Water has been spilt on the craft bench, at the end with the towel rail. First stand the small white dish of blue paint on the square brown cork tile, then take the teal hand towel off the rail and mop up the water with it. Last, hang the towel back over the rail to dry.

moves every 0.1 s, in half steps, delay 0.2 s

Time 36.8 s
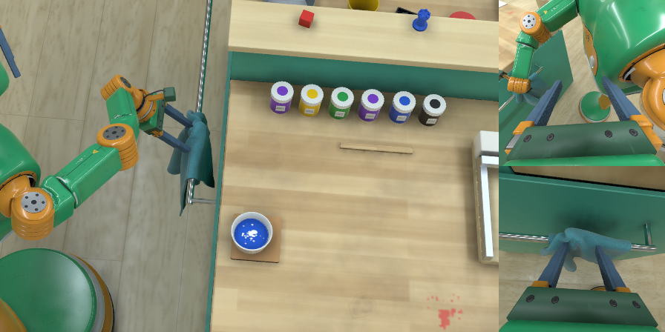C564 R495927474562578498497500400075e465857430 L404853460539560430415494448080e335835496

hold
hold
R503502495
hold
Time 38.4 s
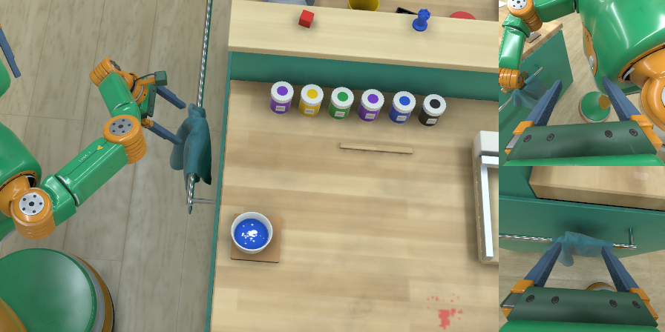C564 R490907475561579498496500400080e470845429 L405853460539560430415494448080e334835496

R497440498
R498458496
R498476496
hold
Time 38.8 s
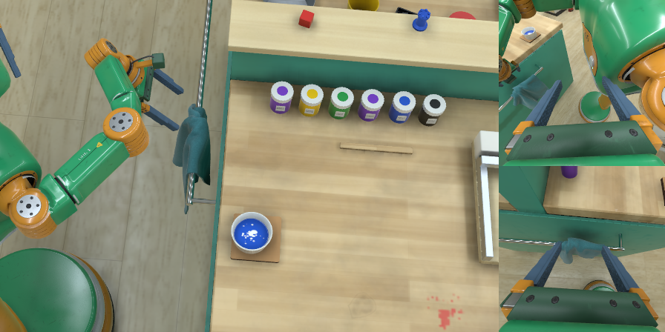C564 R489894475561579497496500400080e470838428 L405853460539560430415494448080e334835496

hold
hold
hold
hold
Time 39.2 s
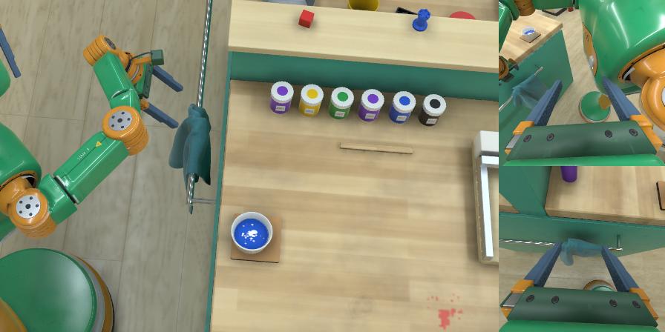C564 R489893475561579497496499400080e470837428 L405853460539560430415494448080e334835496

hold
hold
hold
hold
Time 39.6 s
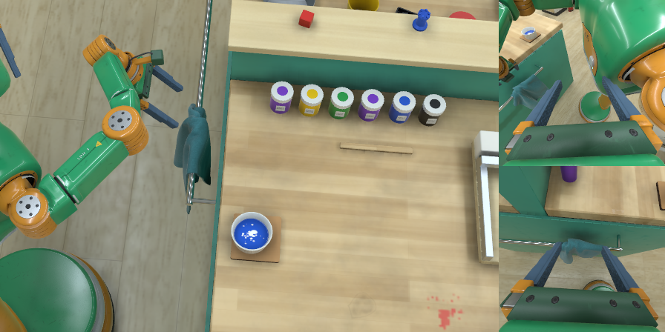C564 R489893475561579497496499400080e470837428 L405853460539560430415494448080e334835496

hold
hold
hold
hold
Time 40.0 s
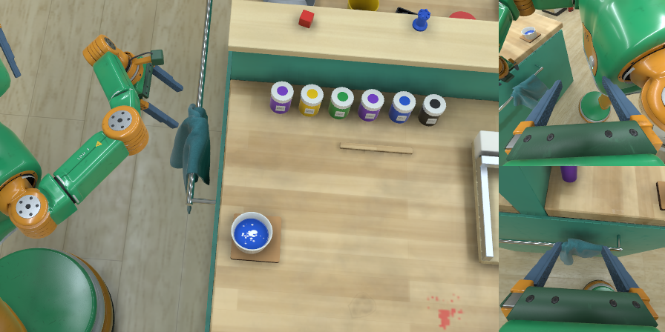C564 R489893475561579497496499400080e470837428 L405853460539560430415494448080e334835496

hold
hold
hold
hold
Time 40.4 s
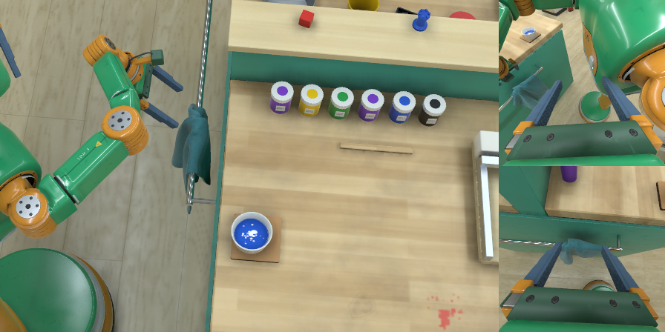C564 R489893475561579497496499400080e470837428 L405853460539560430415494448080e334835496

hold
hold
hold
hold
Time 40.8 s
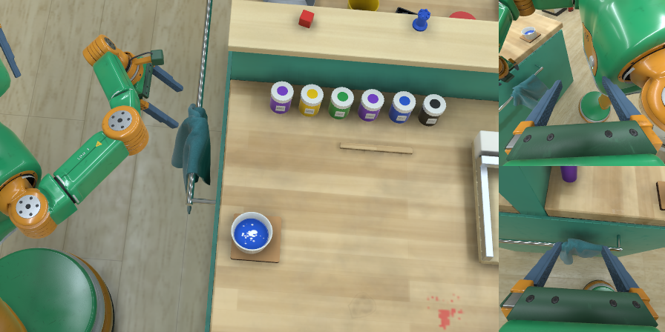C564 R489893475561579497496499400080e470837428 L405853460539560430415494448080e334835496

hold
hold
hold
hold
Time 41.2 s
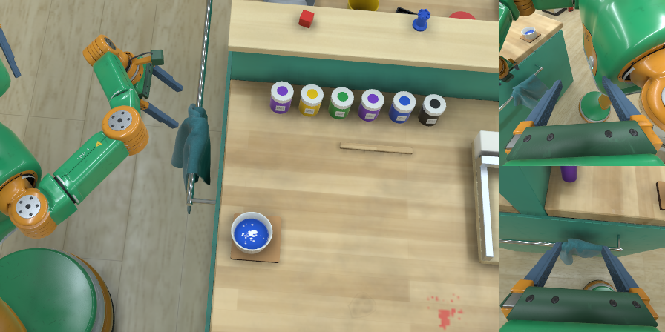C564 R489893475561579497496499400080e470837428 L405853460539560430415494448080e334835496

hold
hold
hold
hold
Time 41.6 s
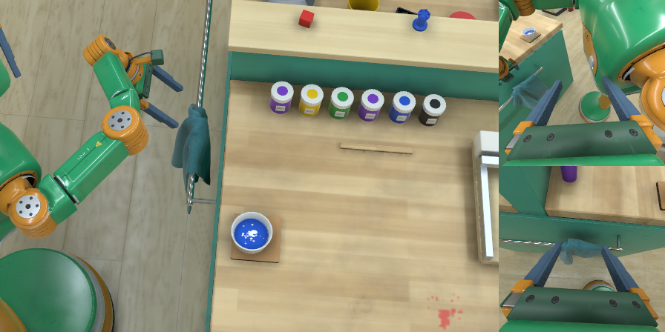C564 R489893475561579497496499400080e470837428 L405853460539560430415494448080e334835496

done
